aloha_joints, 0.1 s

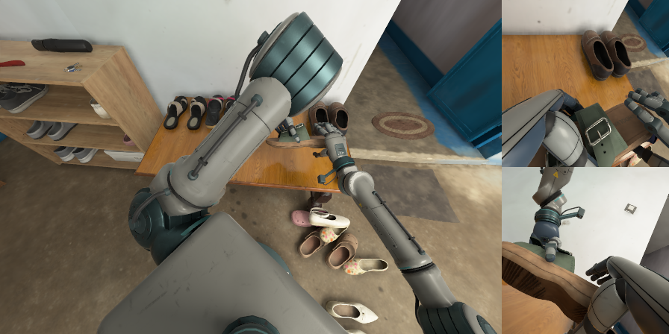R joints 55 26 105 90 -36 6 -83, 594 159 610, 41 68 -61, 41 46 79, 93, tips 15 -11 122, 22 103 119, 4 103 123, -12 103 120, -28 99 100. L joints 132 -13 -33 103 -113 68 144, 557 228 601, -4 -80 -60, -68 -42 60, 76, tips 16 9 121, 21 -81 123, 4 -83 123, -13 -87 120, -28 -102 98. Torso joints 462. Camera 101 47 1104, 39 36 -85, 68 -73 0
[2.303, -0.235, -0.568, 1.806, -1.967, 1.182, 2.516, 0.81, 0.016, 0.009, 0.121, 0.021, -0.081, 0.123, 0.004, -0.083, 0.123, -0.013, -0.087, 0.120, -0.028, -0.102, 0.098, 0.958, 0.452, 1.841, 1.578, -0.631, 0.109, -1.445, 1.00, 0.015, -0.011, 0.122, 0.022, 0.103, 0.119, 0.004, 0.103, 0.123, -0.012, 0.103, 0.120, -0.028, 0.099, 0.100, 0.462]

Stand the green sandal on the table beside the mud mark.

[2.304, -0.234, -0.568, 1.806, -1.969, 1.184, 2.516, 0.66, 0.014, -0.003, 0.122, 0.021, -0.067, 0.122, 0.005, -0.075, 0.122, -0.012, -0.081, 0.120, -0.028, -0.104, 0.097, 0.957, 0.453, 1.841, 1.578, -0.631, 0.109, -1.445, 1.00, 0.015, -0.011, 0.122, 0.022, 0.103, 0.119, 0.004, 0.105, 0.123, -0.012, 0.106, 0.120, -0.029, 0.102, 0.098, 0.462]
